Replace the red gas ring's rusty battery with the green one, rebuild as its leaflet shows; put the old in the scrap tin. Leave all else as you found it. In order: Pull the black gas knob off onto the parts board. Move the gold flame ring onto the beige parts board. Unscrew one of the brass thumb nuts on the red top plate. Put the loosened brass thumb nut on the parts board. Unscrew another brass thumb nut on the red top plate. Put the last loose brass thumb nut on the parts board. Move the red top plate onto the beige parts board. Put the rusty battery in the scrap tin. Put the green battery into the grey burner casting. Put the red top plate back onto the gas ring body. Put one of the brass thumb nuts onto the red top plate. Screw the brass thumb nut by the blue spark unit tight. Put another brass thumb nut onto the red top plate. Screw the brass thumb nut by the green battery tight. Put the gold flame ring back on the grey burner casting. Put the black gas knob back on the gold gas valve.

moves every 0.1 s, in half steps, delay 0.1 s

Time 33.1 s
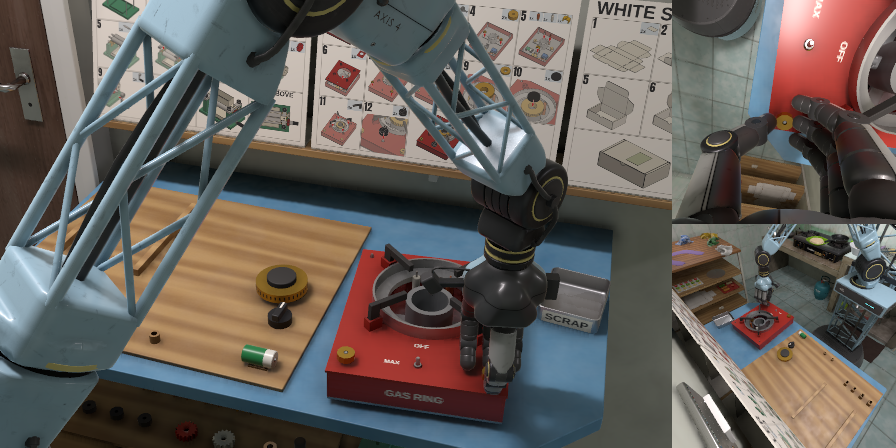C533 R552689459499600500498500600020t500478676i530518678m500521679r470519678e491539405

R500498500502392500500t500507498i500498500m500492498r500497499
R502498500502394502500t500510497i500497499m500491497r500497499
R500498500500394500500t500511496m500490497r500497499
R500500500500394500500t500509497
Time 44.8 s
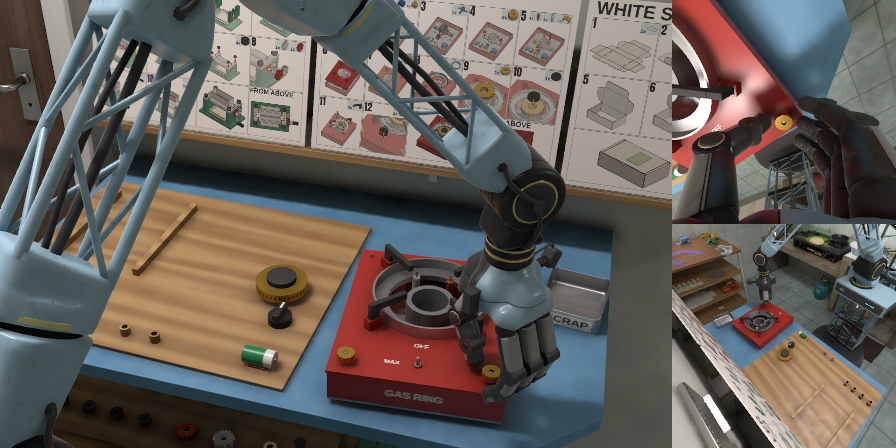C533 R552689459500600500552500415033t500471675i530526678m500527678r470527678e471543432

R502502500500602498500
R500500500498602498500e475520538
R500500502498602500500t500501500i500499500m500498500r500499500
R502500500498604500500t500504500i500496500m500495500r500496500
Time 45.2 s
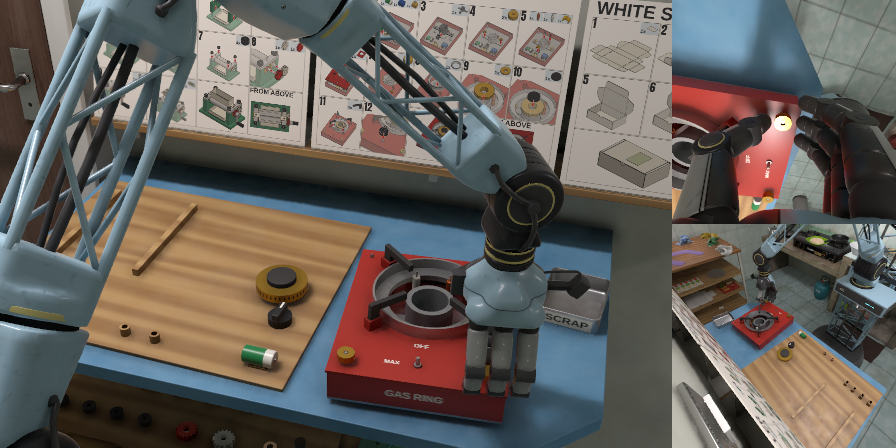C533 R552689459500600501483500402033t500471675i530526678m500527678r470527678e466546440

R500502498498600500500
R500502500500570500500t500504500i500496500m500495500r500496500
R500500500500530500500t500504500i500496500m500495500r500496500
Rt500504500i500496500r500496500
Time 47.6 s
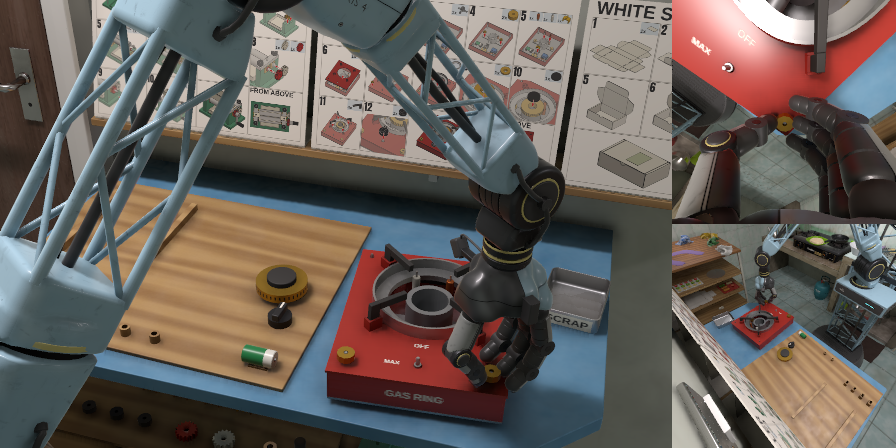C533 R552689459500600500586500551018t500479675i530514676m500521678r470514676e483539415

R502500498502394502500
R502500498502392500500
R502500498502392500500
R502500500500392500500t500506498
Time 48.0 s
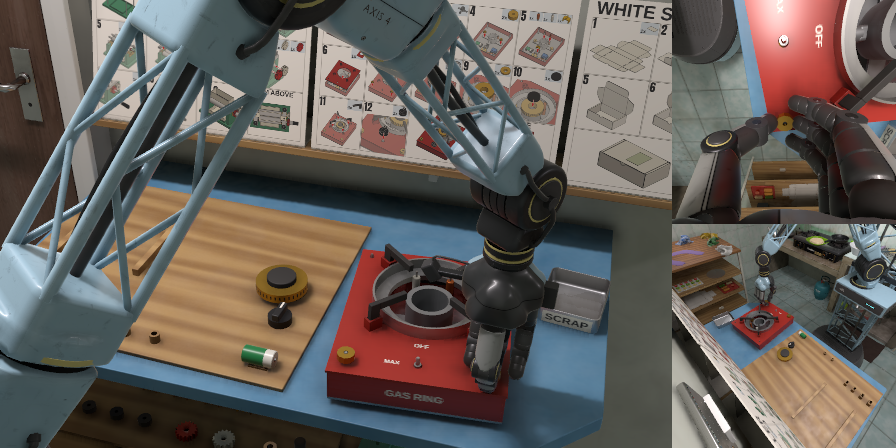C533 R552689459500600501527500596018t500480675i530514676m500521678r470513676e488538408

R502500500500394502500i500501500r500501500
R502500502500394502500t500504499i500501501m500491498r500501501
R502498500502392500500i500502501r500502501
R500500502502392500500t500503499
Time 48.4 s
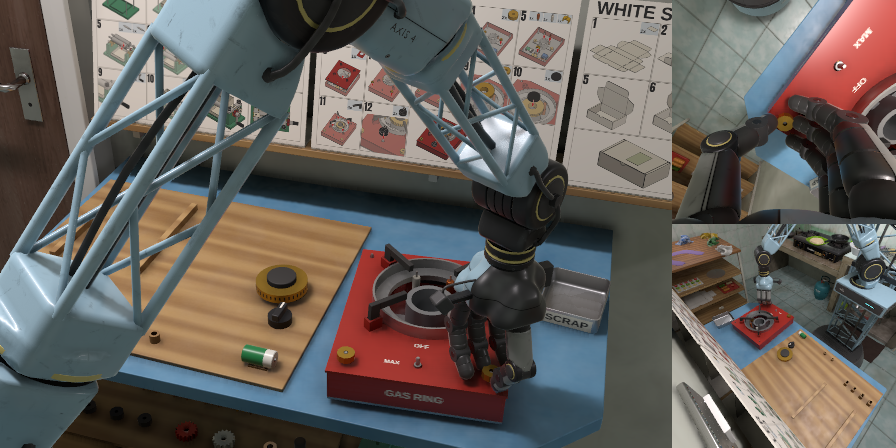C533 R552689458499600500454500589019t500479675i530514676m500521679r470514676e494539400

R500500500500392500500t500503499m500492497
R500500502500394500500t500501500i500502501m500493498r500502501
R500500500502394500500
R500500500502394500500m500494499
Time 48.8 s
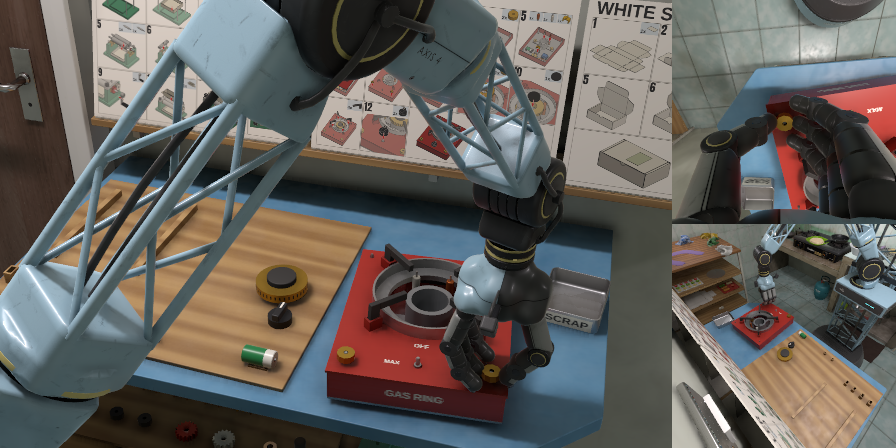C533 R552689459500600500405500532019t500478676i530516677m500521679r470515677e500541393

R502500500500408500500t500501499m500497499
R500500502500446500500t500501500i500499500m500499500r500499500
Rt500500499i500500499m500500499r500500499
R500500500t500499500m500500499
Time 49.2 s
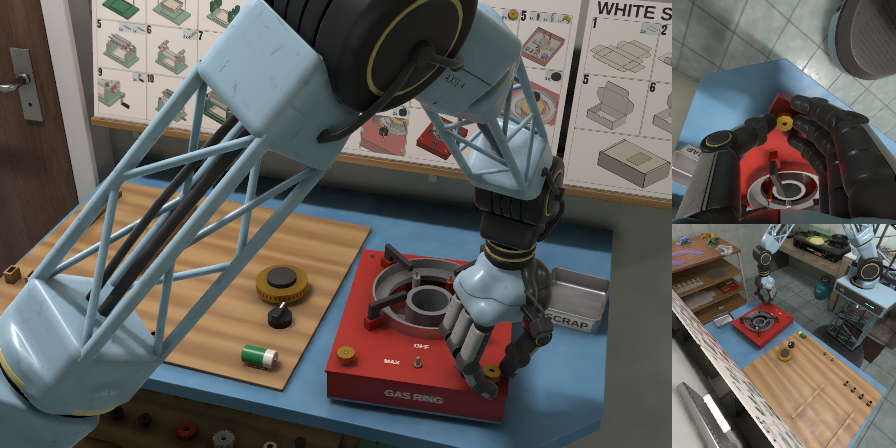C533 R552689459500600500404500472020t500478676i530517678m500522679r470517678e505543387

Rt500499500i500501500m500501500r500501500
Rt500498500i500502500m500501500r500502500
Rt500495500i500505500m500504500r500505500
Rt500493500i500509500m500507499r500509500
R500500500500516500500t500495500i500508501m500504499r500508501
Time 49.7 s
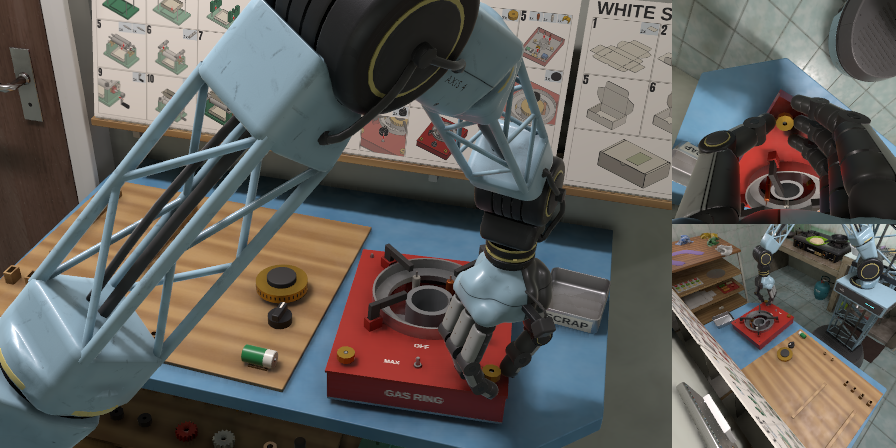C533 R553689459500600500404500472027t500475676i530519677m500525679r470519677e505543387

R500500500500554500500i500506501r500506501
R498498500500588500500
R498498500498602500500m500499500
R500498498498604500500r500501500
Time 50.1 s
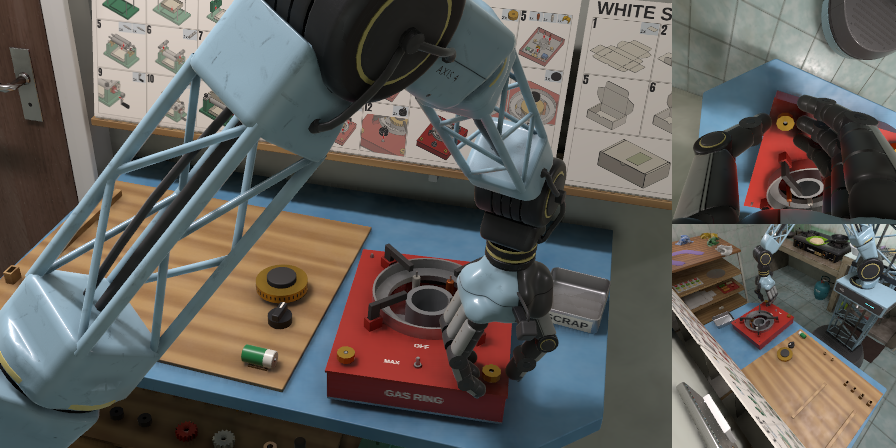C533 R553689459500600501400500505033t500471676i530526678m500528678r470526678e502542390

R500500500498606500500
R500498500500606500500
R498498500500604500500
R500500498498604500500
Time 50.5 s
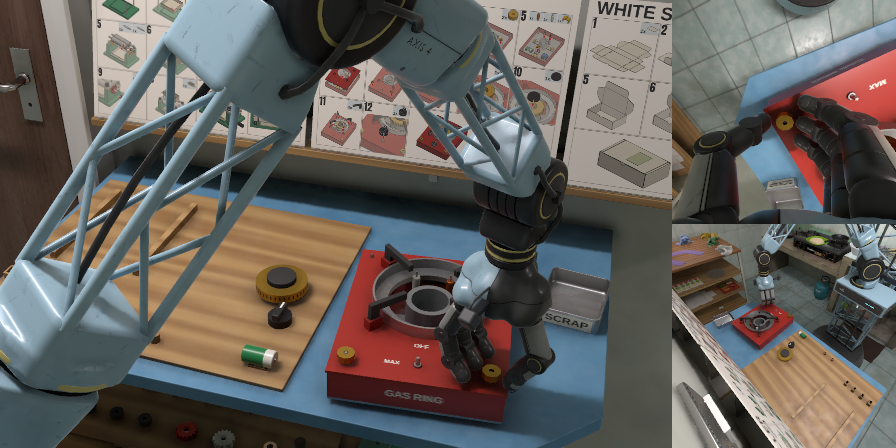C533 R553688459500600501437499577033t500471676i530526678m500527678r470527678e495539399

R498500498498604500500
R498498500498606500500
R498498500498606500500
R500500500498604500500
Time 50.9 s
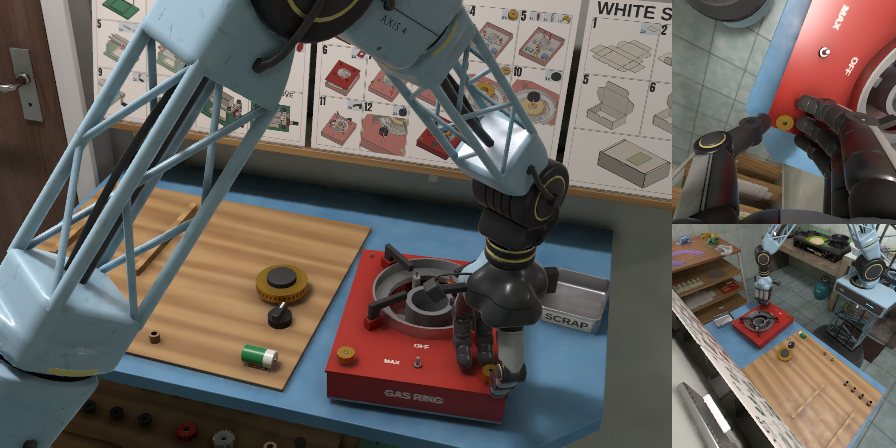C533 R552688458499600500496500600033t500471676i530526678m500527678r470527678e491538405

R500502500498604498500
R500500500498604498500
R498500500500604498500
R498502500500604500500
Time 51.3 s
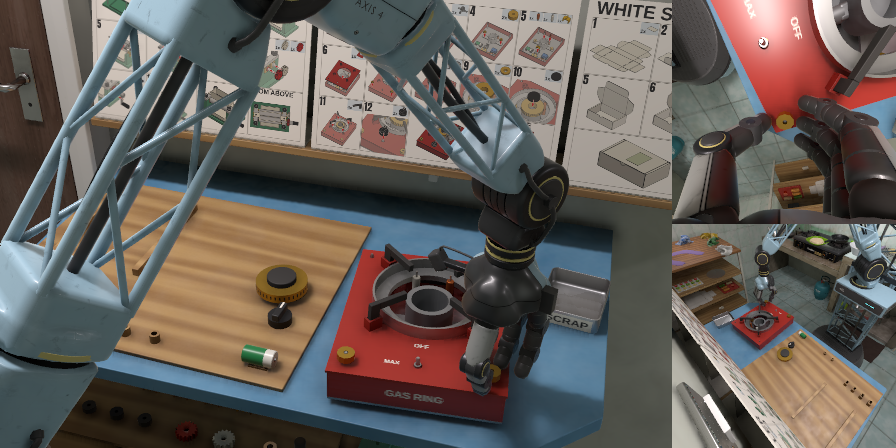C533 R552688459500600500565500576033t500471676i530526678m500527678r470527678e485538412

R500502500500606500500
R500500502498606500500
R500500500498604500500
R500500500498604500500
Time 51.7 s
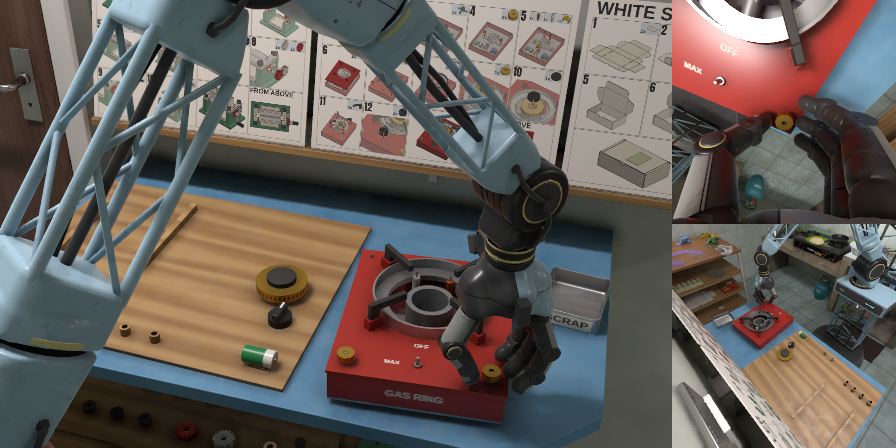C533 R552689459499600501599501511033t500471676i530526678m500527678r470527678e480539419

R500502500498604498500
R500502502498604498500
R498500500498604498500
R500500500500604500500
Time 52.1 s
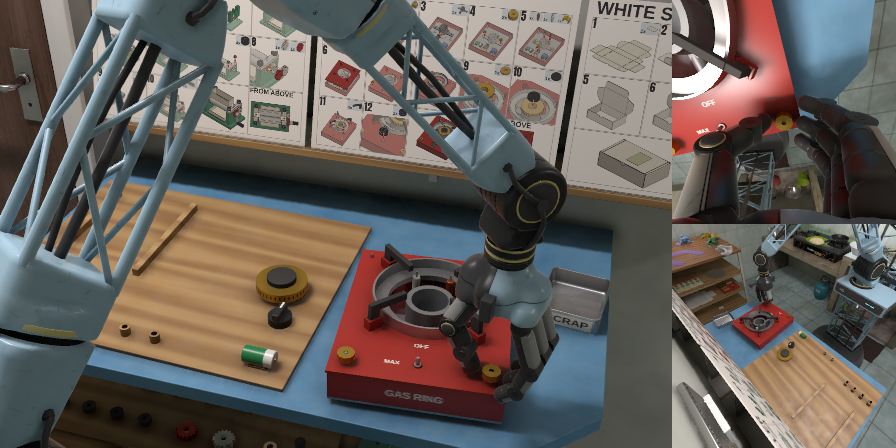C533 R552689459500600500575501434033t500471676i530526678m500527678r470527678e473542430

R500502500500604500500
R502502500498606500500
R500500500498606498500
R500500500498604498500
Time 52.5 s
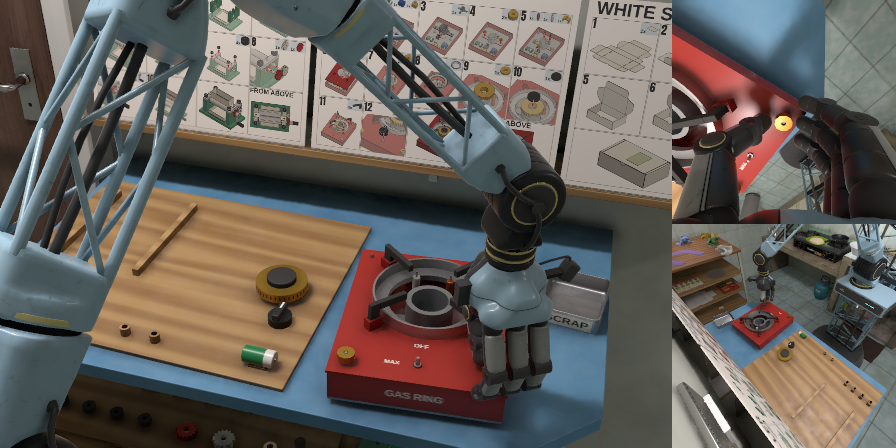C533 R552689459499600501520501402033t500471676i530526678m500527678r470527678e469544436

R500500500498604498500t500502500i500499500m500499500r500499500
R502500500498602500500t500505500i500496500m500495500r500496500
R500502500500600500500
R500500500500572500500t500505500i500495500m500495500r500496500
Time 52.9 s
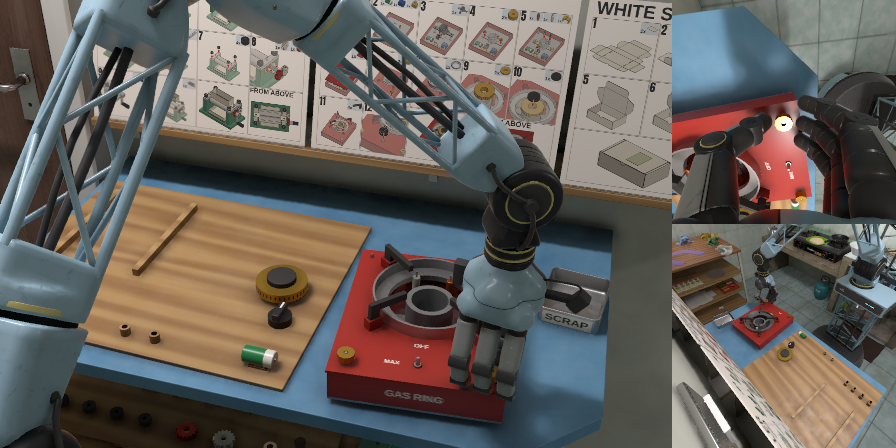C533 R552689459500600500449500414030t500472676i530525678m500526678r470526678e463549445

R500500500500534500500t500505500i500495500m500495500r500496500
Rt500501500i500501500m500499500r500501500
R500500498500498500500t500504498i500499499m500498499r500499499
R500500498500470500500t500508497i500498499m500496498r500497499
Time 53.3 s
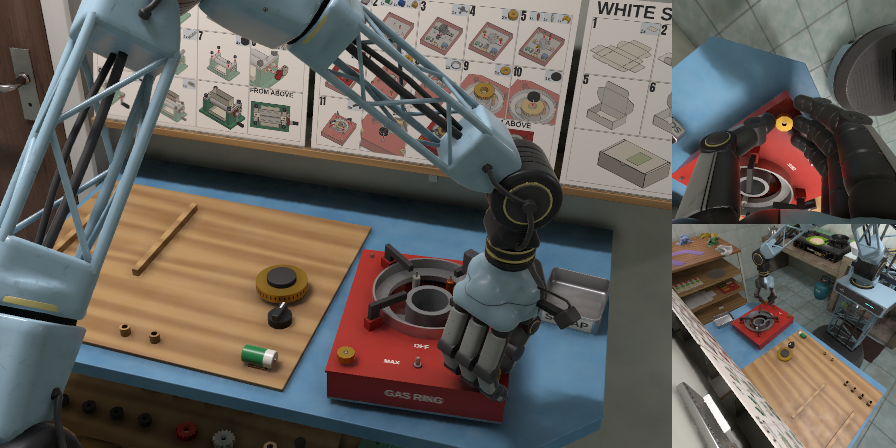C533 R552689459499600501424500435022t500477676i530520678m500522678r470522678e460551448

R500500500500430500500t500511496i500495499m500494498r500495499
R500500500500404500500i500496499
R498498500500396500500i500497499m500494498r500497499
R496498499500396500500t500510497i500498500m500493499r500498500
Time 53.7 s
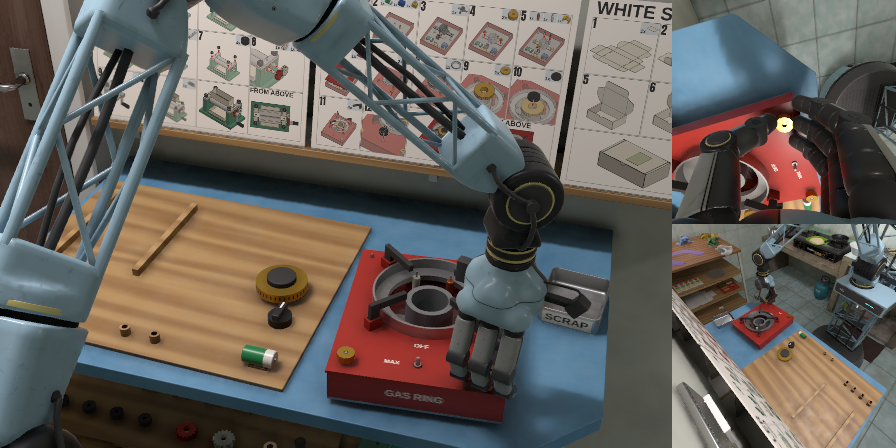C533 R553689459500600500455500411019t500479675i530518677m500521678r470518677e463549444

R496498499502396502500i500498500
R497500496502396502500m500493498
R497500496502396502500i500498500m500492498r500498500
R497500496500396500500
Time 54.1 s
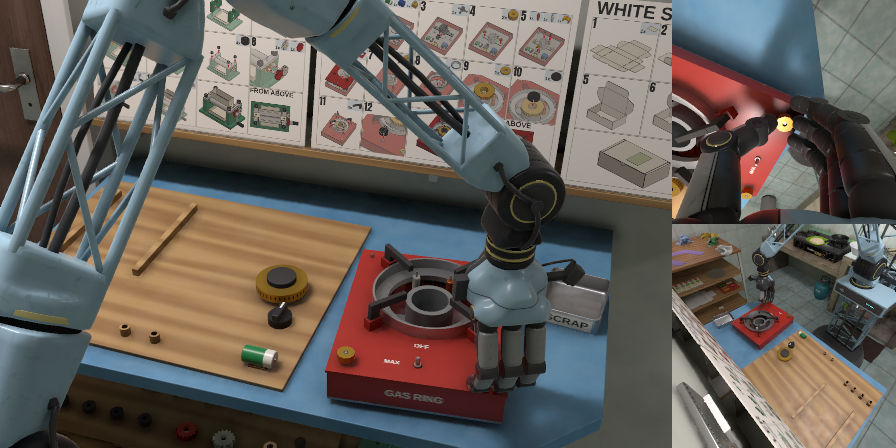C533 R552689459500600500534500406018t500479675i530515676m500521678r470516677e470543433

R497500496502396500500
R497500496502396500500
R499500494500396502500t500507497i500501500m500494498r500501500
R499500496500396502500t500506498i500502500r500502500
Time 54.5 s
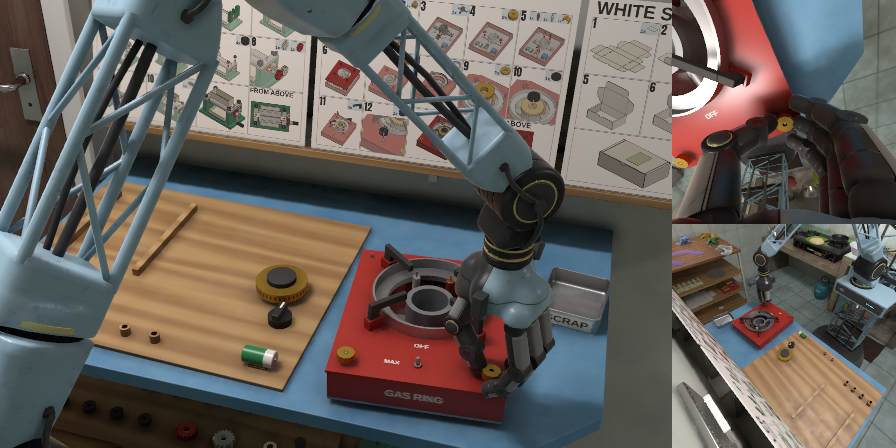C533 R552689459500600500583500445018t500480675i530514677m500521678r470515677e474541427

R499500496500396502500t500505498m500495498
R501500496502396502500m500493498
R501500496502396500500t500508497m500492498r500499500
R501500496502396500500t500509497i500499500
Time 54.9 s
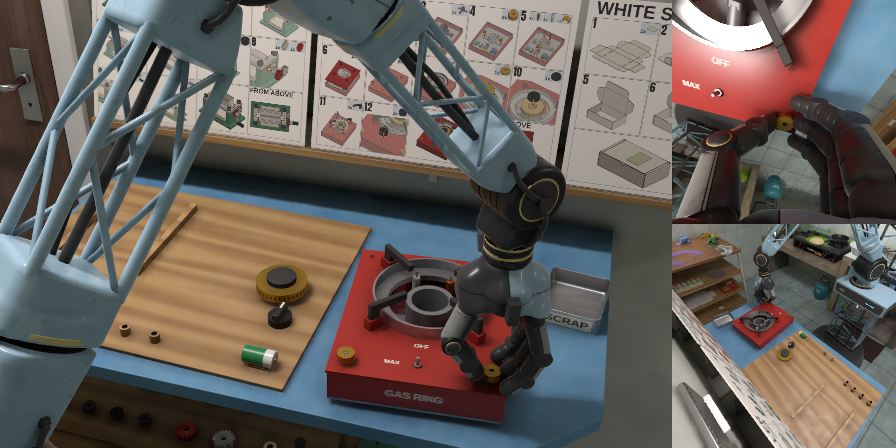C533 R552689459500600500599500514019t500479675i530516677m500522678r470517677e480539420

R502498498502396500500t500510497
R504500497500396502500i500498500m500490498r500499500
R504500497500396502500t500509497m500490497
R504500499500396500500t500507498m500492498
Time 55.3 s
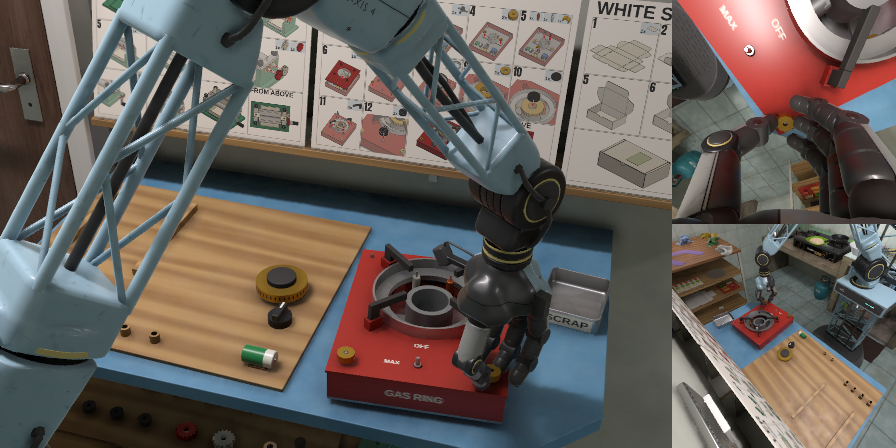C533 R552689459500600500565500576018t500480675i530515677m500522679r470515677e485538412

R504500499502394500500t500505498i500501500m500493498r500501500
R502500500502392500500t500502500i500503501m500494499r500503501
R502500500502392502500t500501500m500495498
R502500502500392500500i500503501r500503501
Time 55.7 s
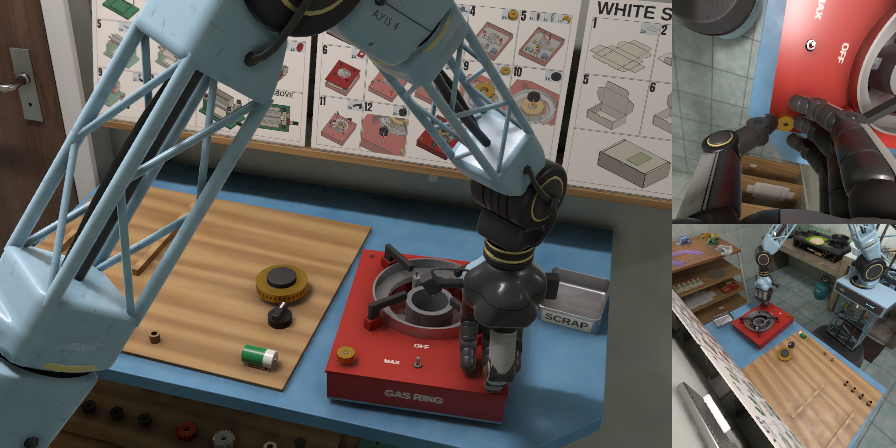C533 R552689458500600500487500599019t500480676i530516677m500522679r470517677e492539403

R502500502500394500500t500501499
R500496502502396500500m500496499
R500496500502398502500m500495499
R500496500500398500500t500505499i500499500m500494499r500499500
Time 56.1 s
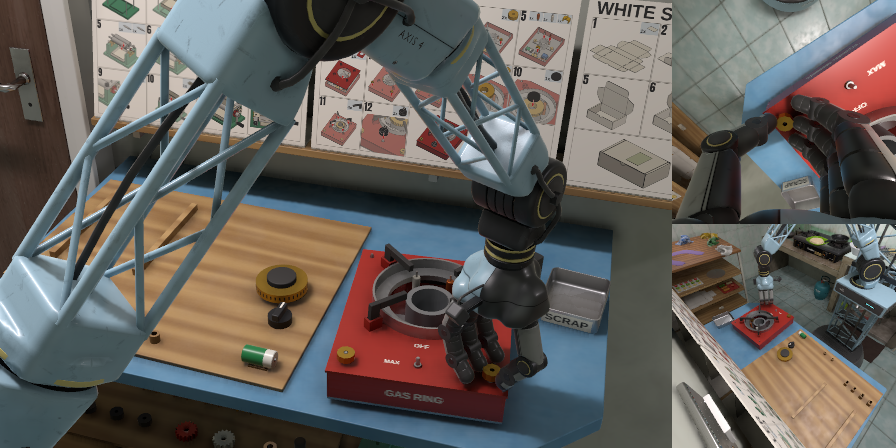C533 R552689459500600500429500570020t500478676i530518678m500522678r470519678e496539398

R500496502500398500500t500508497i500498499m500492497r500497499
R500494502502396500500t500510497i500496499m500491497r500496499
R500494500502396500500t500508497i500498499r500498499
R500496500502398500500t500506498m500492498
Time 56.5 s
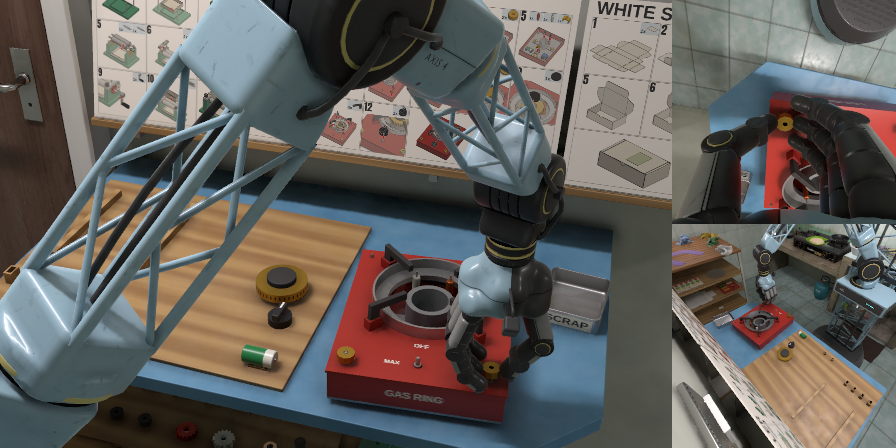C533 R553688459500600500400500505018t500480675i530516677m500522679r470517677e501541390

R498496502500398500500t500503499i500501500m500493498r500501500
R500496500500416500500t500502500i500502501r500502501
R500498500500454500500t500501500m500493498
Ri500502501m500494498
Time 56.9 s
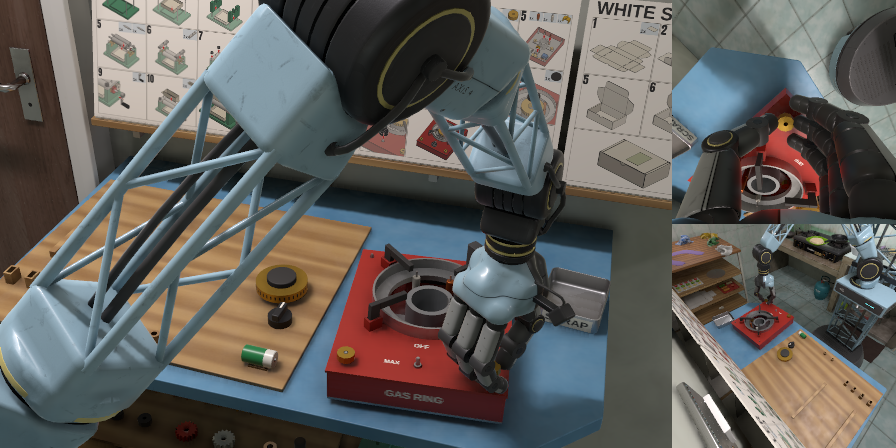C533 R553687459500600500420500441019t500480676i530516677m500522679r470516677e507544383

Rr500501500
Rt500501499r500502500
R500496500t500502499r500501500
R498478500t500506498i500499500m500493498r500499500
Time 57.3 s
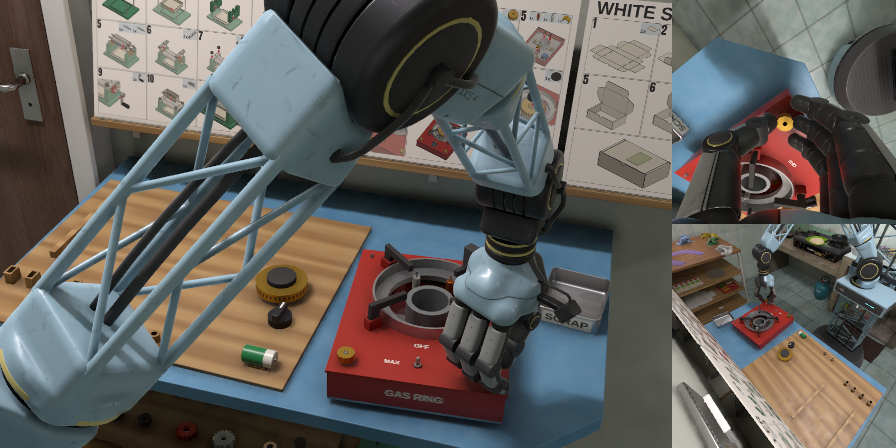C533 R553687459500600500423500436019t500479676i530517678m500522679r470518677e507544382

R492458503500502500500t500510496i500497499m500491497r500496499
R468446515500524500500t500512496i500496499m500490497
R435452529500550502500r500497499
R411470541500568500500t500509497i500498499m500489496
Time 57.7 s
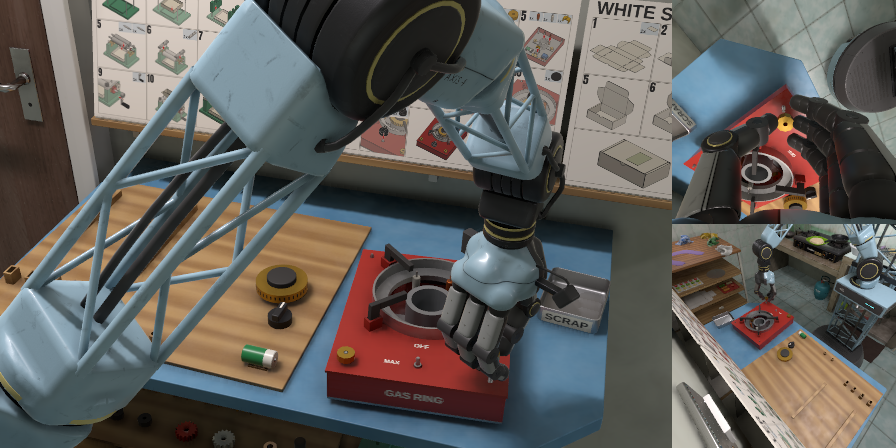C533 R550680460500600500420500440018t500480675i530515677m500522679r470516677e503540382

R399488545500574500500m500487495r500498499
R397498545498576500500
R397500545498576502500
R399498545500576500500
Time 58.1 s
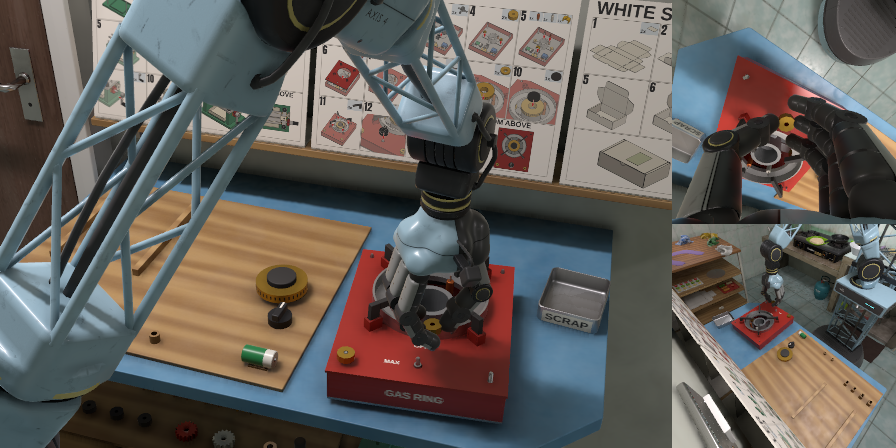C533 R528676470500600500400500493018t500482675i530513676m500523679r470514676e486532393

R401498544500576500500
R401498542500574500500
R403500544500574502500
R405500542500572500500
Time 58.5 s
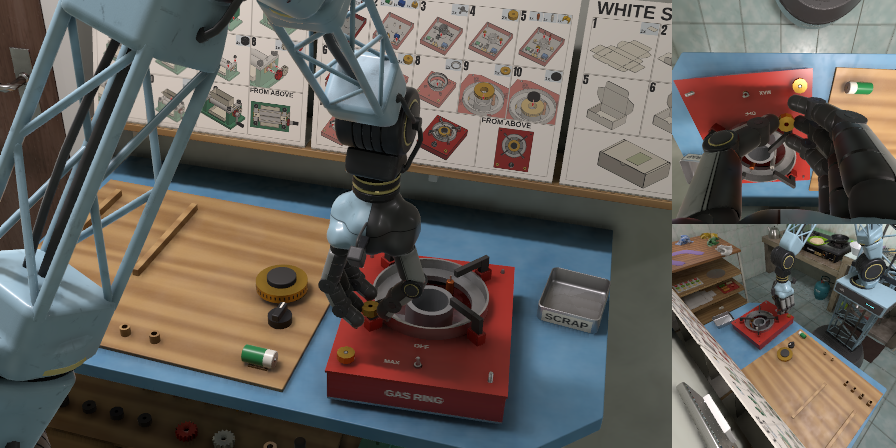C533 R511676477501600500408500539018t500482675i530513676m500523679r470513676e476529399

R405500542500572500500
R403498542500572500500
R403500542500572502500
R403500544500572502500
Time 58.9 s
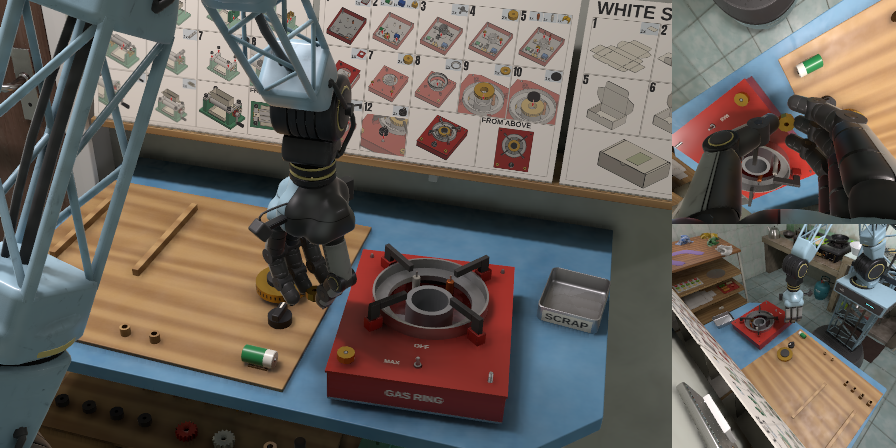C533 R491676486501600500439500579018t500482675i530513676m500523679r470513676e465527407

R405502544500574500500
R407502541500574500500
R409504539500572500500e458504532
R418524536500564500500
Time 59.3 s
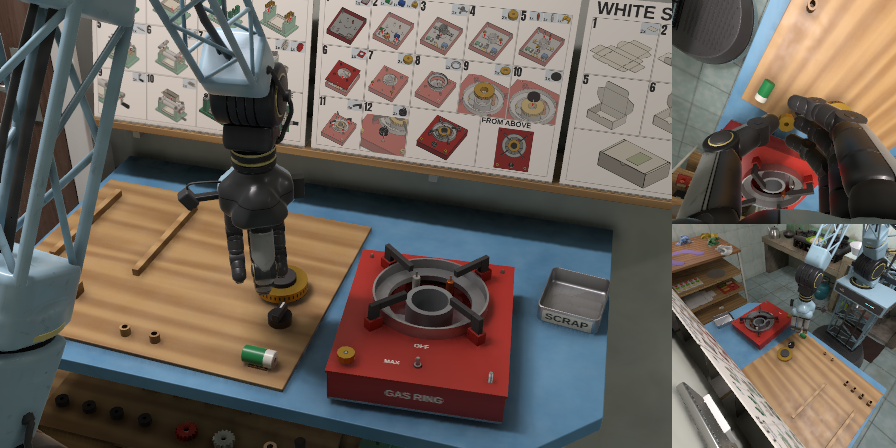C533 R469677495501600500493500600018t500482675i530513676m500523679r470513676e452527416

R435566529500548500500
R458600518500528502500m500486496
R481604509502512502500
R496586501
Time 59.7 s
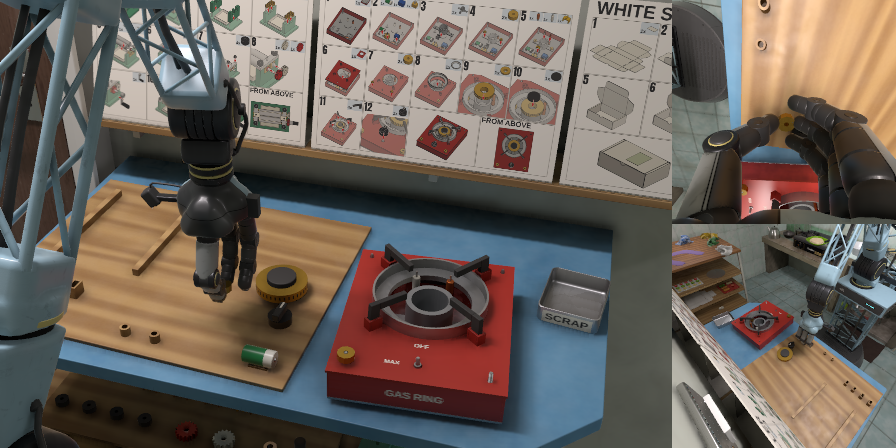C533 R458688501500600499521501598018t500482675i530513676m500523679r470513676e450532426

R500562498
R502540498
R502518498
hold
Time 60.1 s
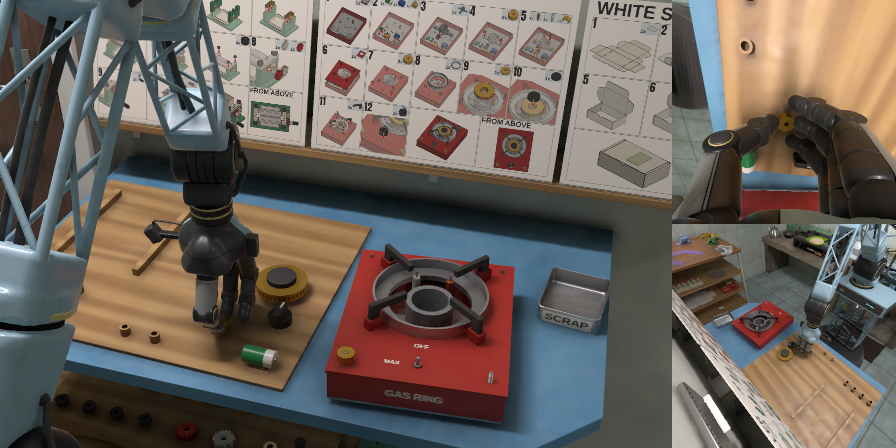C533 R457702501500600500523500597018t500482675i530513676m500523679r470513676e452538435

hold
Rt500506498m500487496
Rt500502499m500495498
Rt500499500m500501500
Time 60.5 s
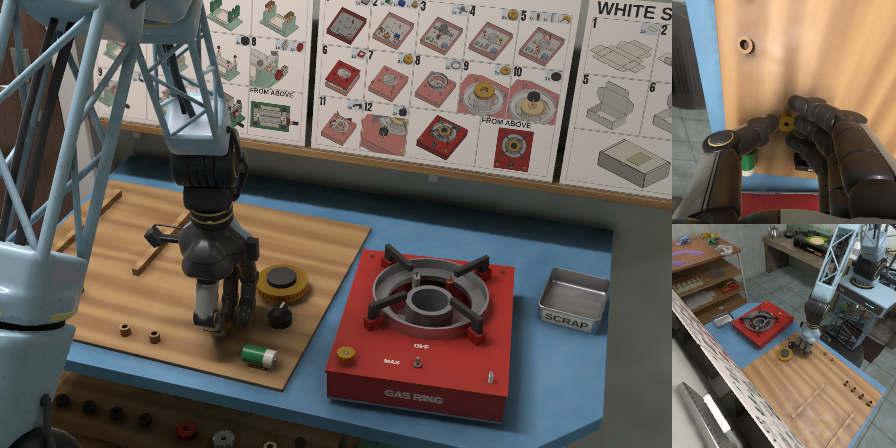C533 R457703501500600500523499597018t500482675i530513676m500523679r470513676e452538436

R500496500i500501500r500501500
R500480500i500502500m500501500r500502500
R500456500t500499500
R500424500500502498500t500498500i500503500m500502500r500503500
